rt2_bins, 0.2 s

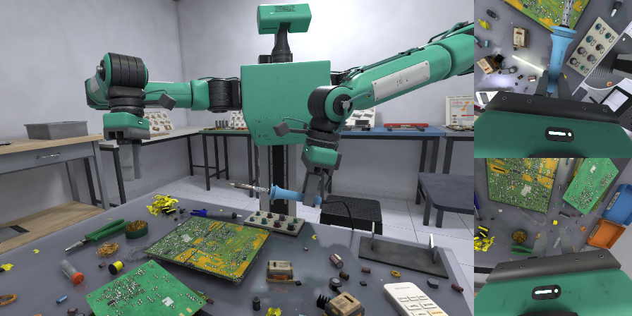R 566 -403 206, 17 1 -99, 99 1 17, 26. L 540 -31 126, -3 -21 -98, -99 11 1, 19. Base. Camera 1044 -173 333, -98 -2 -21, -1 100 -5

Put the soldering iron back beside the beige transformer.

0 128 128 128 128 128 128 195 151 109 118 110 132 133 255 128 128 128
